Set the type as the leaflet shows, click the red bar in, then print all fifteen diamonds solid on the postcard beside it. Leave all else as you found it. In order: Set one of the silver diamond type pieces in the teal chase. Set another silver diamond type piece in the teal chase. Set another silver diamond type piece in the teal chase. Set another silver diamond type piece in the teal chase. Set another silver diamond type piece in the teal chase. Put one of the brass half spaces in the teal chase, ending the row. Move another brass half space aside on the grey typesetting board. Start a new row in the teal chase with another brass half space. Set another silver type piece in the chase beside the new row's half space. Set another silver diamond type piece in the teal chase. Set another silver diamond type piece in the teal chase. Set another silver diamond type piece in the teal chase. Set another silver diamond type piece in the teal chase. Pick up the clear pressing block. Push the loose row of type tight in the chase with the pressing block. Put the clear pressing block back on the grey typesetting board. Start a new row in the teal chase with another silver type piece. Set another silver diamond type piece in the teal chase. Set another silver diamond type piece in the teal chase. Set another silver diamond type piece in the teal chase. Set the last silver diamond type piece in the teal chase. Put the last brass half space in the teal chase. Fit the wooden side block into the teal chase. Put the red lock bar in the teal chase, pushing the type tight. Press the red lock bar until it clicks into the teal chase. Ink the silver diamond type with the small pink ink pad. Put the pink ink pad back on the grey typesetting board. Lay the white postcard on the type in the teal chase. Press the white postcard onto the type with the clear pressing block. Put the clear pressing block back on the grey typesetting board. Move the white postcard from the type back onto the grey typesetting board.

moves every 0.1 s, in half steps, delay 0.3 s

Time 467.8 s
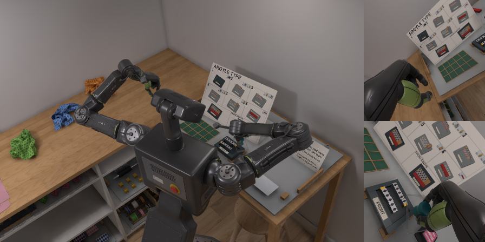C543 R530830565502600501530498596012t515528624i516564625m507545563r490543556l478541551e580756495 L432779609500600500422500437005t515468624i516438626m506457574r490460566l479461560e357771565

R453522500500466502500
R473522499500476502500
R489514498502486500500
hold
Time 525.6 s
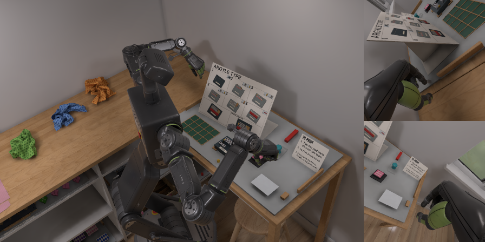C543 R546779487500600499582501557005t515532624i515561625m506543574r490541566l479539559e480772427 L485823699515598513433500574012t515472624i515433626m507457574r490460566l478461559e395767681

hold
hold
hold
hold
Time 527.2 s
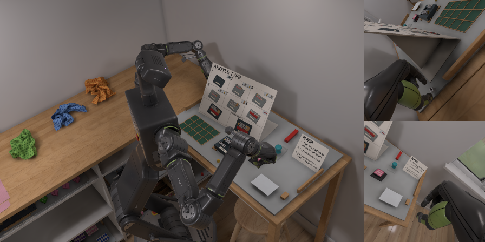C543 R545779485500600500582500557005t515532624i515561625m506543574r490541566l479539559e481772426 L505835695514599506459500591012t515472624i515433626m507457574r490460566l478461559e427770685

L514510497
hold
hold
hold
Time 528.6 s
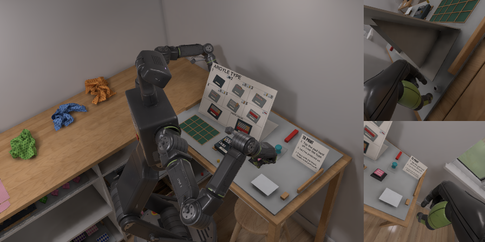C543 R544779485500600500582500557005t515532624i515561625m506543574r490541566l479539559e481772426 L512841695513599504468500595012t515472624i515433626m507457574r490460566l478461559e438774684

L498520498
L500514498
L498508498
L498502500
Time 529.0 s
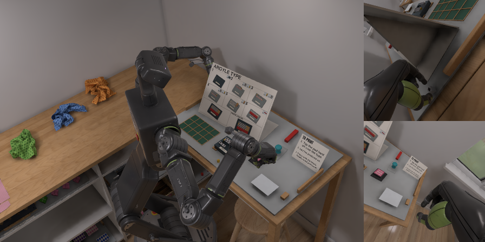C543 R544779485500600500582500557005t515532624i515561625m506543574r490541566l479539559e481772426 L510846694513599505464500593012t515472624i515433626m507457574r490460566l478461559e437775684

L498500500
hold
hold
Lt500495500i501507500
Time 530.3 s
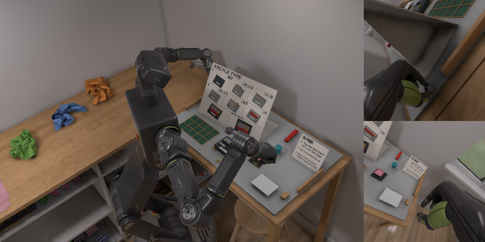C543 R544779485500600500582500557005t515532624i515561625m506543574r490541566l479539559e481772426 L510848694513599505464500593002t515467625i516442626m507457574r490460566l478461559e437775684

Lm500500497r500500497l501499498
Lm500500497l500499498
Lm500500497r500500497l500500498
Lm500500497r500499497l500500498
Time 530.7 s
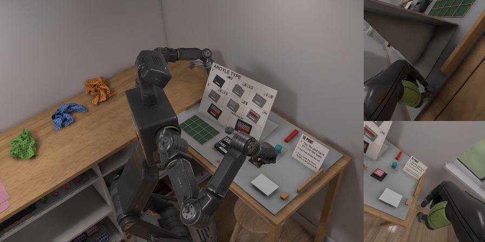C543 R545779485500600500582500557005t515532624i515561625m506543574r490541566l479539559e481772426 L510848694513599505464500593001t515466624i516443625m507457571r490460563l479461556e437775684

hold
L498486498m500500497l500499499
L496464499
L481444495502494498500m500499498r500499499l500499499
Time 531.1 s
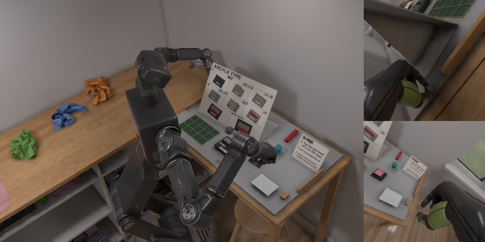C543 R544779485500600500582500557005t515532624i515561625m506543574r490541566l479539559e481772426 L510848694513599505464500593001t515466624i516443625m507456567r490460559l479460553e437775684

L453436490505486495500
L428438483509482492500
L416442477508480490500
L417446468506482491500
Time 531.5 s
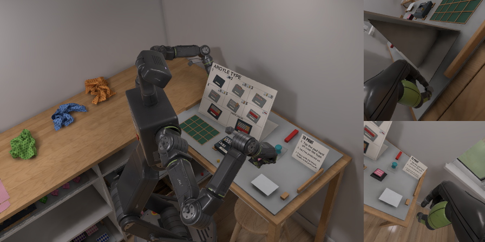C543 R545779485500600500582500557005t515532624i515561625m506543574r490541566l479539559e481772426 L506839693514599508459499591001t515466624i516443625m507455564r490459558l478459552e427771685

L421450459502484491500
L432452449501488492500
L442452437499490494500
L460454424496490499500e436502471
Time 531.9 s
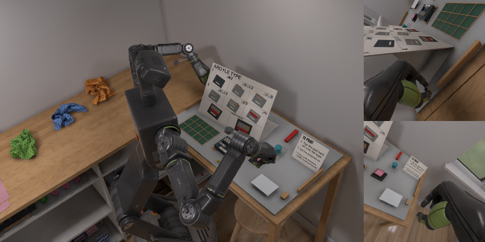C543 R544779485500600500582500557005t515532624i515561625m506543574r490541566l479539559e481772426 L491828689519597515448497585001t515466624i516443625m507455564r490459558l478459552e406768684

L483460416495488505500e467504486
L510466411494484511500e505500503
L535474412495480515500e540496519
L552484415493476520500
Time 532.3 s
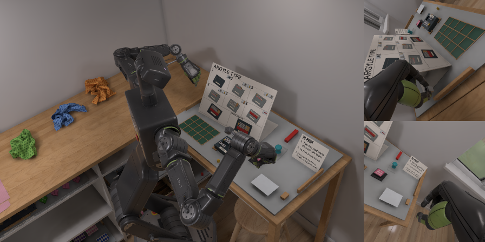C543 R544779485500600500582500557005t515532624i515561625m506543574r490541566l479539559e481772426 L480817672520597516440499580001t515466624i516443625m507455564r490459558l478459552e385767676

L558490418493472520500
L561494420493468518500
L559498420493466516500
L554502419494464513500e605496517
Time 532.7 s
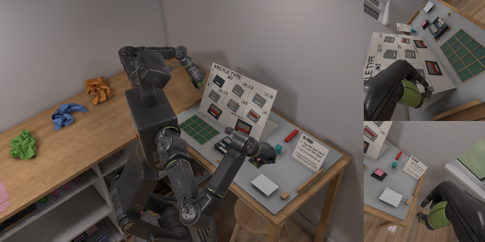C543 R544779485500600500582500557005t515532624i515561625m506543574r490541566l479539559e481772426 L489813653505599514427494568001t515466624i516443625m507455564r490459558l478459552e399767682

Re495496497 L550506418494460509500e605492509
L547510414495458507500e606492503
L541514413496456503500
L537516412498454500500
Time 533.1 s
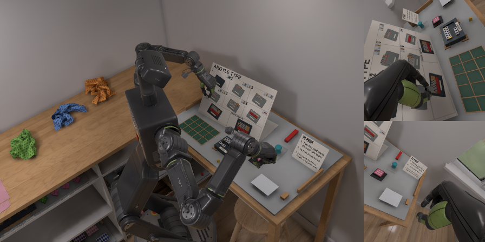C543 R544779485500600500582500557005t515532624i515561625m506543574r490541566l479539559e481771426 L500814638493599510415489551001t515466624i516443625m507455564r490459558l478459552e416766685

L533520411498454498500
L528522409501452496500
L522524409503450495500
L520524409505450493500
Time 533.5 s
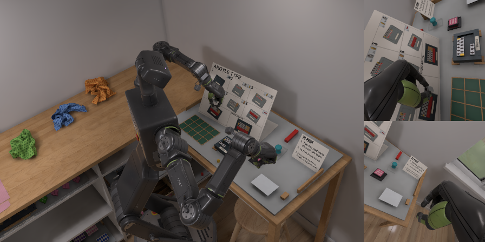C543 R545779484500600500582500557005t515532624i515561625m506543574r490541566l479539559e480771426 L510818616488599503402488518001t515466624i516443625m507455564r490459558l478459552e447766682

L518526409507452493500e636516398
L514530408509452494500e628518377
L512532408511450494500e614516365
L511532413511452496500e591522361
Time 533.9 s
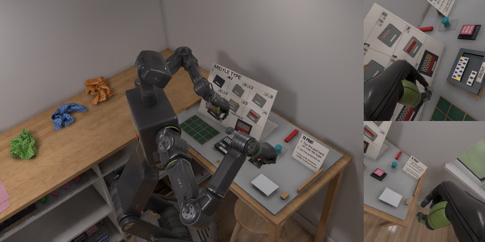C543 R545779484500600500582500557005t515532624i515561625m506543574r490541566l479539559e480771426 L514823598491600503401491486001t515466624i516443625m507455564r490459558l478459552e469769671

L510532419509456496500
L506532432508464499500
L502528453508474499500
L499520472506484499500
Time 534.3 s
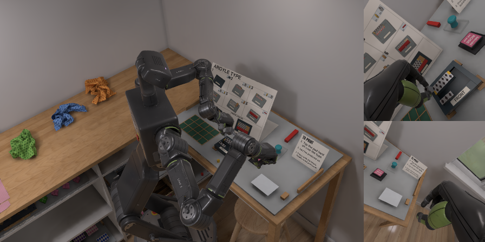C543 R545779484500600500583500556005t515532624i515561625m506543574r490541566l479539559e480771426 L518831579492599507413496452001t515466624i516443625m507455564r490459558l478459552e493773643

L498508490
hold
hold
L498498500
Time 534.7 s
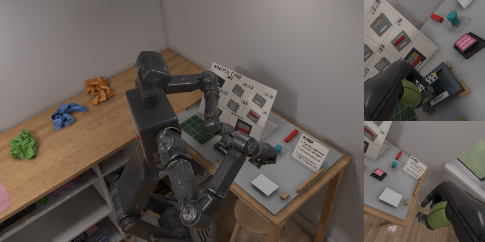C543 R545779484500600500582500557005t515532624i515561625m506543574r490541566l479539559e481771426 L518836570491599511422500437001t515466624i516443625m507455564r490459558l478459552e499781624

L498504498500498500500
L500516498500494500500
L500526498500492500500
L498528500
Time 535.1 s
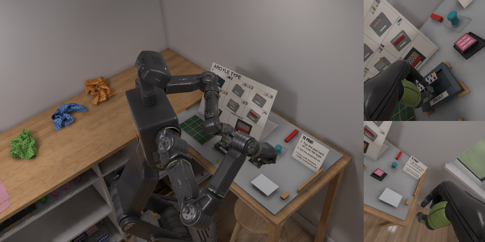C543 R545779484500600500582500557005t515532624i515561625m506543574r490541566l479539559e481771426 L518836570491599511422500437001t515466624i516443625m507455564r490459558l478459552e499781625

L496522501
L494514501
L492508501e496516501
L492502503
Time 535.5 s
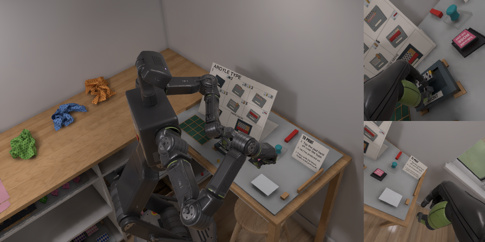C543 R545779484500600500583500556005t515532624i515561625m506543574r490541566l479539559e480771426 L519842569490599511425500434001t515466624i516443625m507455564r490459558l478459552e499784623

L493500505
hold
Lt501497500i501504499
L498500500t500501500i500500501
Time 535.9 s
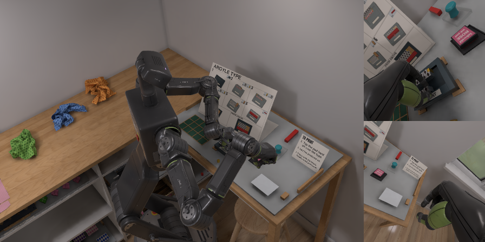C543 R545779484500600500582500557005t515532624i515561625m506543574r490541566l479539559e480771426 L518844570491599511425500434001t515466624i516443625m507455564r490459558l478459552e498787624

Lt500502500i500498500
hold
hold
hold
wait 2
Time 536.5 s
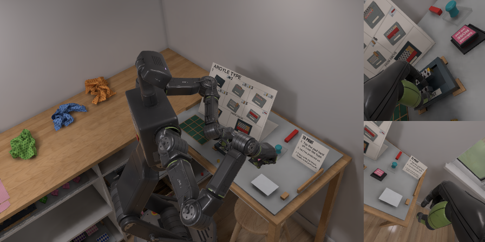C543 R545779484500600500582500557005t515532624i515561625m506543574r490541566l479539559e480771426 L518844570490599511425500434004t515468624i516441625m507455564r490459558l478459552e498787623

L496488503t500501500
L496476503e505480503
L497470507498504498500t500499500e505470507
L499468516496508499500t500504500i499493500m500501503r500500502l500501502e504456520
L497472549492522501500t500505500i499492500m500502504r500502503l500501504e490432569
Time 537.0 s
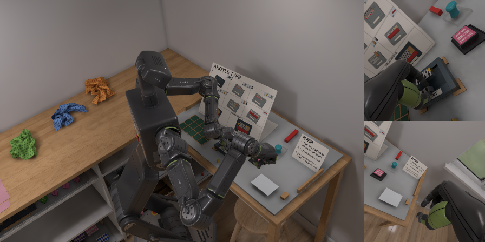C543 R545779484500600500582500557005t515532624i515561625m506543574r490541566l479539559e480771426 L517842570490599510425500434005t515468624i516441625m507455564r490459558l478459552e498785624

L494474580489538504500m500502505r500501506e466428616
L489470596485546507500t500503500m500502504l500500503e438446639
L485466596485548507500m499501503r500500504
L483464595489548504500m499500502l500500502
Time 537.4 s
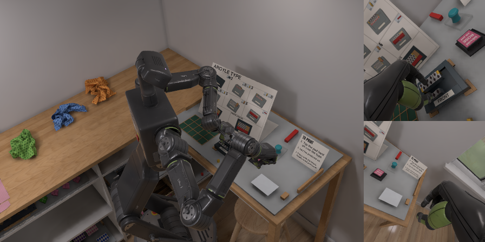C543 R545779484500600500582500557005t515532624i515561625m506543574r490541566l479539559e480771426 L517837576491599507417497444011t515472624i515434625m507457567r490460560l478460555e498776631

L482466593491550504500m500500502r500500502
L478468589493550505500m500499502l501501502
L474468590495550505500
L467470589498550502500
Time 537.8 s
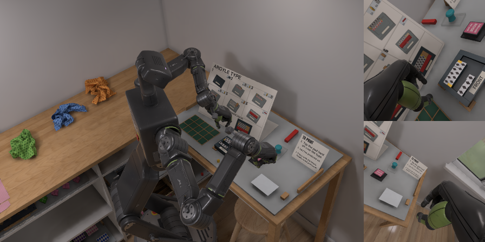C543 R544779485500600500582500557005t515532624i515561625m506543574r490541566l479539559e480771426 L514829599488599502402489482013t515474624i515433625m506458571r490460565l478460558e474765667

L462472590500550500500m500499501
L455474588503550495500m500499501
L448476585504550491500m500499501
L442480582504548487500
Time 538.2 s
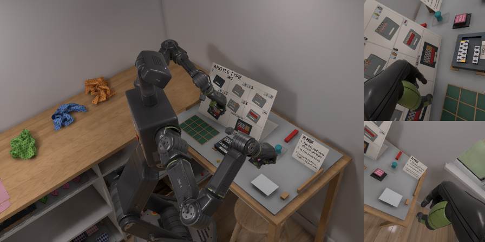C543 R545779484500600500582500557005t515532624i515561625m506543574r490541566l479539559e480771426 L509824616487599504402487514014t515474624i515432626m506458573r490460566l479461559e451763680

L437482579503546485500
L435486579505546481500m500500501
L435490579506544477500
L438496583504538475500
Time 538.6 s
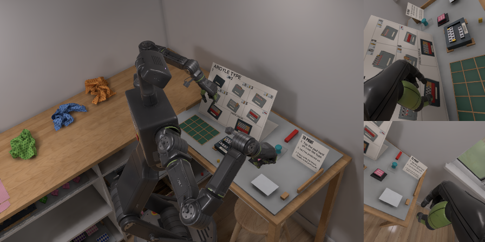C543 R544779485500600500582500557005t515532624i515561625m506543574r490541566l479539559e480771426 L497819637499599510414494551014t515474624i515433626m506457574r490460566l479461559e413765685

L444502585504534475500e400524453
L455510589504530477500e430524462
L472516592504526477500e463520476
L493524595505518481500
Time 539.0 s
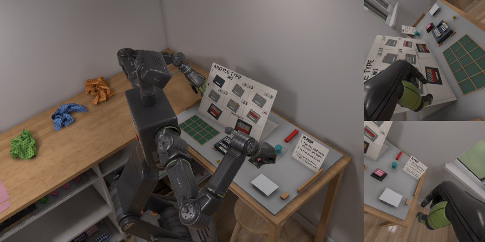C543 R544779484500600500582500557005t515532624i515561625m506543574r490541566l479539559e480771426 L484817655520597511432506573014t515474624i515433626m506457574r490460566l479461559e386770676

L515528591505514485500
L538532585506510491500
L556534575507508493500
L570534558505510495500
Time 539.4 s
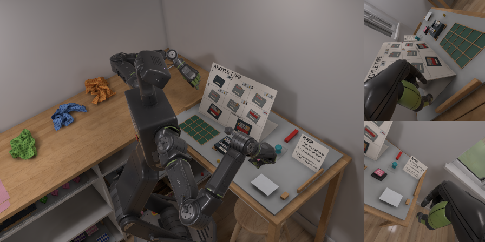C543 R544779484500600500582500557005t515532624i515561625m506543574r490541566l479539559e480771426 L481821672534593509443513581014t515474624i515433626m506457574r490460566l479461559e381773673

L579534544506514497500
L587532529504516499500
L592530516504518499500
L594528503504522499500
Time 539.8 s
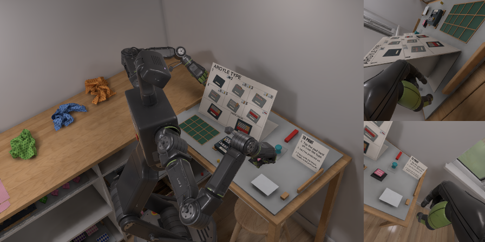C543 R544779485500600500582500557005t515532624i515561625m506543574r490541566l479539559e480771426 L496830688540591509452512587014t515474624i515433626m506457574r490460566l479461559e401768682

Re498500500 L595524495504524499500e618520503
L594522489506524497500e606540491
L592522483509522494500e599546484
L585516476512518490500e584540483
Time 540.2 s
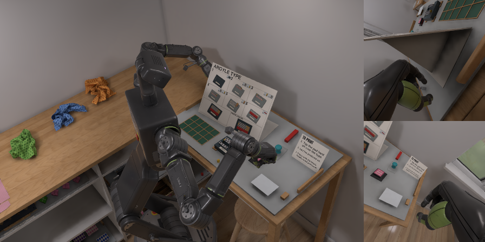C543 R544779485500600500583500557005t515532624i515561625m506543574r490541566l479539559e480771426 L514836690541591505464511593014t515474624i515433626m506457574r490460566l479461559e421767685

L575512474514516485500e566530482
L559508477515512483500
L541504480513506483500
L520500488508502490500
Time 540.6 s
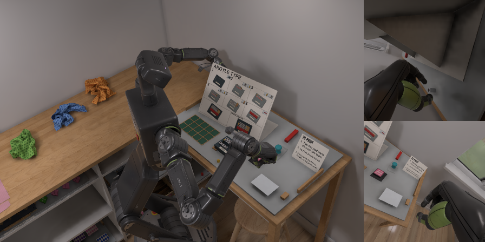C543 R545779485500600500582500557005t515532624i515561625m506543574r490541566l479539559e480771426 L536841685547588504481505598014t515474624i515433626m506457574r490460566l479461559e446777681

hold
hold
hold
L491510506500496498500
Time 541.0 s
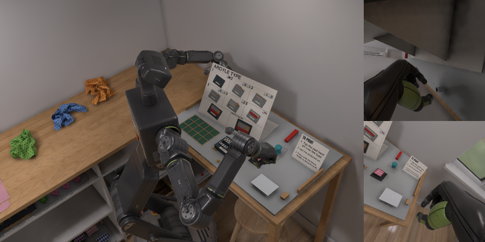C543 R544779484500600500582500557005t515532624i515561625m506543574r490541566l479539559e480771426 L542841682554584508485500599014t515474624i515433626m506457574r490460566l479461559e449778680

L487520508500494498500
L489524506500492500500
L494524501500494500500
L498520500500496500500
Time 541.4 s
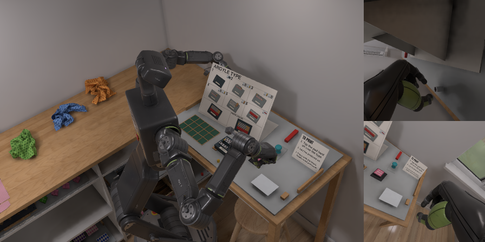C543 R545779485500600500582500557005t515532624i515561625m506543574r490541566l479539559e480771426 L541844683554584510482500598014t515474624i515433626m506457574r490460566l479461559e447779681

L500514500
L500506500
L498502498
L498500498
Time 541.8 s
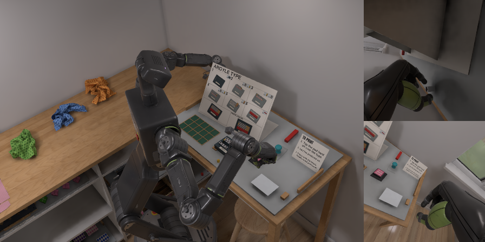C543 R544779485500600500582500557005t515532624i515561625m506543574r490541566l479539559e480771426 L541849684553584511479500598014t515474624i515433626m506457574r490460566l479461559e447781680

Lt500496500i500505500
hold
L498498500i500506500
Lt500497500i500506500
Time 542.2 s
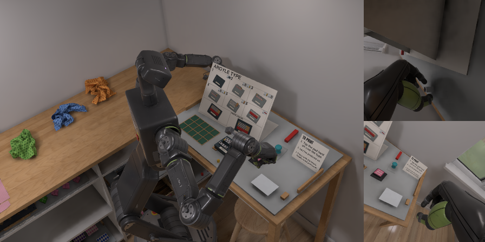C543 R544779485500600500582500557005t515532624i515561625m506543574r490541566l479539559e480771426 L541849684553584511479500598013t515473624i515433626m506457574r490460566l479461559e447781680

Lt500497500i500506500
Li501506500
Lt500497501
Lt501499500i501504499
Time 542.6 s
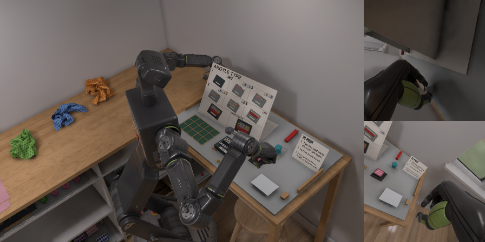C543 R545779485500600500582500557005t515532624i515561625m506543574r490541566l479539559e480771426 L541849684553584511479500598005t515469624i516441626m506457574r490460566l479461559e447781680

R498498500 Lt501496499i501505498m500500497r500500498l500500499
Lr500500497l500500497
Lt500495499i500505499m500500497
Lm500500497r500500497
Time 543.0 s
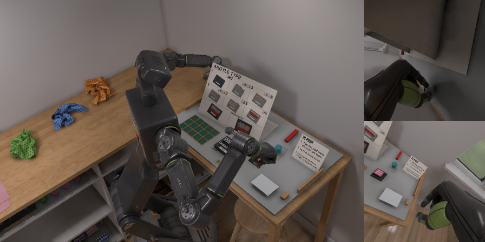C543 R544779485500600500582500557005t515532624i515561625m506543574r490541566l479539559e480771426 L540849684553584511479500598003t515468625i516444626m506457574r490460566l479461559e447781680

Lr500499498l500499498
Lm500500498
Li500502500r500499499
Li500501500
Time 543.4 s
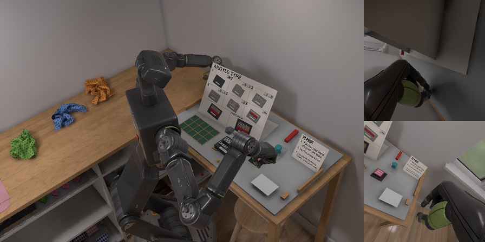C543 R545779485500600500582500557005t515532624i515561625m506543574r490541566l479539559e480771426 L541849684553584511479500598000t515463624i517449625m506457570r490460562l478460556e447781680

Lt501500500i500499500m500500501r500501501l500501501
Lt500502500i500497500r500501501
Lt500505500i499495500
Lt500505500i499495500
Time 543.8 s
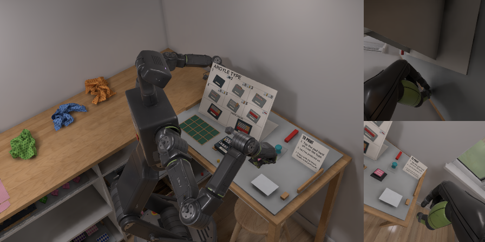C543 R545779485500600500582500557005t515532624i515561625m506543574r490541566l479539559e480771426 L540849684553584511479500598000t515463624i517450625m506457569r490459561l478460555e447781680

hold
hold
hold
L498494500t500505500i499490500m500500502r500500502l500500502
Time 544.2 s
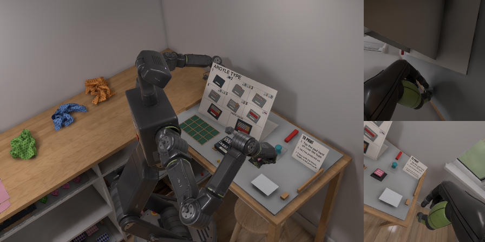C543 R545779485500600500582500557005t515532624i515561625m506543574r490541566l479539559e480771426 L541849684553584511479500598003t516468624i516445625m507457570r490460562l478461556e447781680

L498486500i499489501
L498478500t499504501m500500502r500500502
L498472498m500500502r500500502l501500502
L498472498
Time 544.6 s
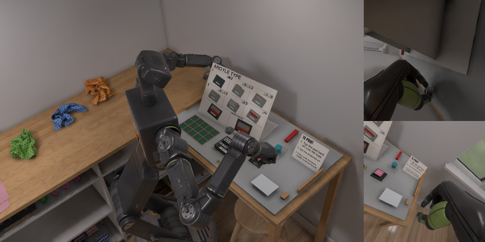C543 R545779485500600500582500557005t515532624i515561625m506543574r490541566l479539559e480771426 L541848684553584511479500598010t516472624i516437625m507457572r490460563l478461557e447781681

L498476498i500499500m500500502
L498482500r500500501
L498490500
hold
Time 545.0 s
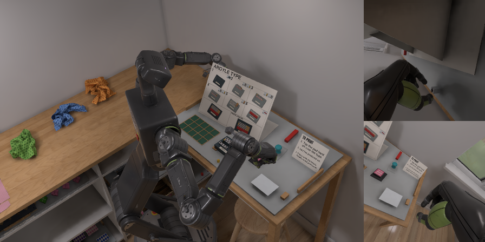C543 R545779485500600500582500557005t515532624i515561625m506543574r490541566l479539559e480771426 L540844684553584511479500598014t515474625i515433626m507457573r490460565l479461559e446779681

hold
L500498500497490507500t500501500
L500496500494478511500e500486502
L502496500492474514500
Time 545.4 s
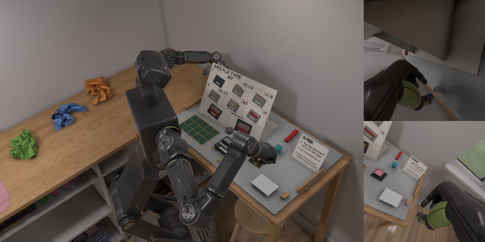C543 R545779485500600500583500557005t515532624i515561625m506543574r490541566l479539559e480771426 L541842684553584511479500598014t515474625i515433626m507457574r491460566l479461559e445778681

L502496500490474514500
L502496498490474514500
L502496500490472514500
L500498502492472514500
